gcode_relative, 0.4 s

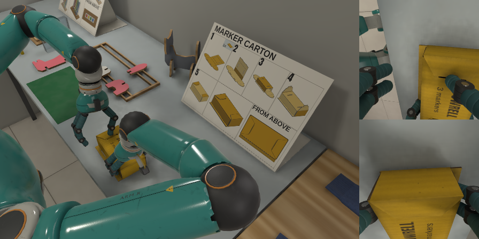R 389 -50 26, 2 37 -93, -99 11 2, 80, tips 0 -52 145, 12 46 147, -12 46 146. L 363 62 69, -20 -16 -97, 97 -14 -18, 65, tips 0 41 145, 12 -40 147, -12 -41 147. Base. Camera 158 -535 712, 47 52 -71, 74 -68 -1

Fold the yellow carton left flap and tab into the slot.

T1 G91 G1 X-0.3 Y-0.1 Z0.7 A0.0 B0.0 C0.0 S65.2
T2 G91 G1 X-0.7 Y3.0 Z18.8 A0.0 B0.0 C0.0 S67.0
T2 M100 (thumb) 0.0 -0.8 -1.7
